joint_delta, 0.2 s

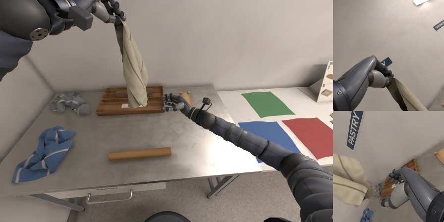R joints 38 41 -57 96 -4 4 146, 593 -42 1060, 10 100 -1, 100 -10 0, 60, tips 15 9 124, 21 84 125, 4 84 126, -12 85 122, -28 86 109. L joints 89 46 -56 114 45 -51 48, 592 82 1401, 68 -40 -61, -53 31 -79, 0, tips 13 -41 124, 22 -50 125, 4 -51 126, -12 -47 121, -28 -49 109. Torso joints 768. Base. Head -6 46. Camera 131 -8 1481, 69 -7 -72, -10 -100 0

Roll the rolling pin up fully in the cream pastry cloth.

R500500500500500500500501t500499501i500501500m500500499r500500500l500500500 L500500500500500500500501t506470485i497517492m501511495l500500500 B500500500 E500501
